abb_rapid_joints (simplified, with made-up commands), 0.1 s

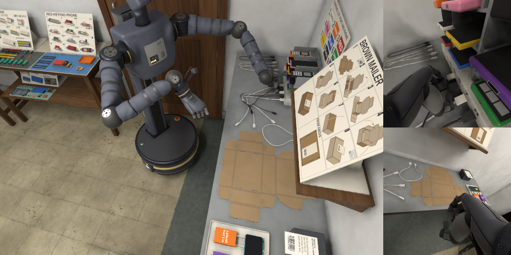R joints 73 37 -67 117 -130 88 -106, 528 -75 987, 0 17 -99, 100 2 0, 13, tips 17 28 106, 17 67 108, 6 43 74, -10 40 66, -22 39 60. L joints 82 46 -118 65 -122 80 -13, 595 533 790, 38 26 -89, 56 -83 0, 12, tips 17 -28 107, 18 -64 109, 7 -45 63, -10 -44 55, -22 -42 51. Torso joints 662. Base. Camera 1079 -580 1804, -50 40 -77, 68 73 -6
T_ROB_R: MoveAbsJ [72.7,37.1,-66.9,117.1,-130.1,87.6,-105.9], v10, fine, tool0;
T_ROB_R: g_MoveTo 12.6;
T_ROB_R: Set_thumb [17.1,27.5,106.1];
T_ROB_R: Set_index [17.3,66.9,108.0];
T_ROB_R: Set_middle [6.4,43.4,73.9];
T_ROB_R: Set_ring [-10.3,39.9,66.1];
T_ROB_R: Set_little [-21.7,38.6,59.9];
T_ROB_L: MoveAbsJ [82.4,45.5,-118.2,64.5,-121.9,79.6,-12.9], v10, fine, tool0;
T_ROB_L: g_MoveTo 11.9;
T_ROB_L: Set_thumb [16.6,-27.7,106.6];
T_ROB_L: Set_index [17.8,-63.8,108.6];
T_ROB_L: Set_middle [6.6,-45.4,62.8];
T_ROB_L: Set_ring [-10.3,-43.5,55.5];
T_ROB_L: Set_little [-21.9,-41.8,50.5];
Set_torso [661.6];
Set_base [0.0,0.0,0.0];

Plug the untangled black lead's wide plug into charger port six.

T_ROB_R: g_MoveTo 13.0;
T_ROB_R: Set_thumb [17.2,27.0,105.8];
T_ROB_R: Set_index [17.3,67.6,107.2];
T_ROB_R: Set_middle [6.4,43.5,74.1];
T_ROB_R: Set_ring [-10.4,39.9,66.0];
T_ROB_R: Set_little [-21.4,38.6,60.0];
T_ROB_L: MoveAbsJ [82.4,45.5,-118.1,64.5,-121.8,79.6,-13.0], v10, fine, tool0;
T_ROB_L: g_MoveTo 9.6;
T_ROB_L: Set_thumb [16.6,-29.7,106.6];
T_ROB_L: Set_index [17.8,-64.7,108.5];
T_ROB_L: Set_middle [6.6,-43.4,69.8];
T_ROB_L: Set_ring [-10.3,-42.5,59.5];
T_ROB_L: Set_little [-21.8,-40.8,53.5];
